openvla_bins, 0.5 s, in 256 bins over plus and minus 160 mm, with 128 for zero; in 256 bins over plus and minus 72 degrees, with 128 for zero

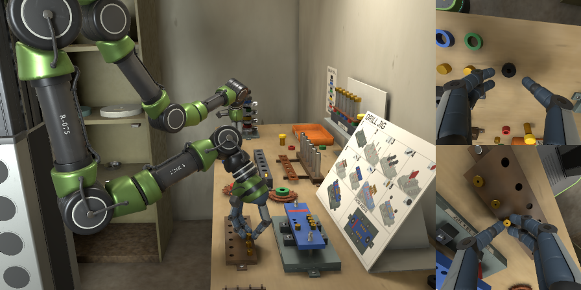R 79 217 1003, 0 95 31, -88 -14 45, 5, tips 0 -14 146, 12 10 146, -12 5 145. L 81 -23 1711, 5 96 29, 0 -29 96, 45, tips 0 32 145, 12 -31 147, -12 -31 147. Base. Camera 531, -4 -96 -29

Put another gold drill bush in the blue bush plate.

162 81 103 125 130 122 0 128 127 128 128 126 128 128 127 128 128 128 128 128 128 128 93 128 128 128 128 128 128 128 128 128 128 128 128
